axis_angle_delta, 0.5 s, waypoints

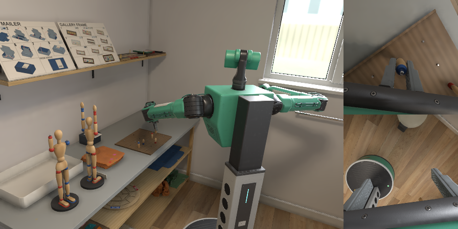R 420 -458 279, 0 0 -100, 0 -100 0, 110. L 768 267 69, 1 -26 -97, -100 -4 0, 18. Base. Camera -1159 783 927, 89 -30 -34, -30 -95 6

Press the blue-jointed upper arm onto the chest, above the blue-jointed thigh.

right position: 0.0 0.1 0.1; rotation: -1.00 0.08 -0.01 0.1
left position: -13.1 7.3 10.7; rotation: 0.58 0.18 0.79 2.1; gripper: 0.0
base: 0.0 0.0 0.0
